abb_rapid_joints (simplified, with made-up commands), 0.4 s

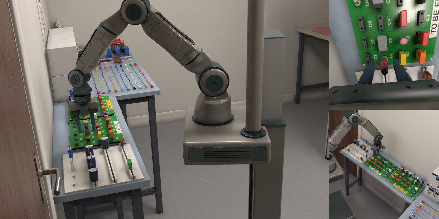R joints -7 38 -10 104 10 39 63, 570 -4 77, 0 0 -100, -95 -31 0, 42. Torso joints 575. Base. Camera 104 1454 725, 9 -93 -36, -100 -7 -6
MoveAbsJ [-7.3,38.4,-10.2,103.8,10.2,38.6,63.2], v10, fine, tool0;
g_MoveTo 42.3;
Set_torso [574.9];
Set_base [0.0,0.0,0.0];

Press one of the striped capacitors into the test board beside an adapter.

MoveAbsJ [-7.8,36.3,-10.8,103.9,9.7,40.6,63.6], v40, fine, tool0;
Set_base [-0.1,0.0,0.0];
